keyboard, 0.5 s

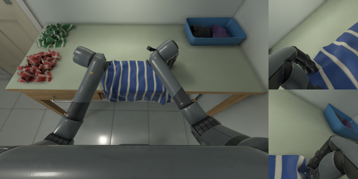R 188 553 494, 0 100 0, 57 0 82, 0, tips 16 34 123, 23 46 124, 6 48 125, -13 48 121. L -183 553 459, 0 100 0, 1 0 -100, 37, tips 17 -20 124, 26 -69 125, 6 -78 124, -15 -74 122. Base. Head 0 60. Camera 1370, 0 87 50, 100 0 0

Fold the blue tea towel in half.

L> f1 s6 k1 z15 thumb 0 -1 0 index 0 2 0 middle 0 -1 0 ring 0 -2 0
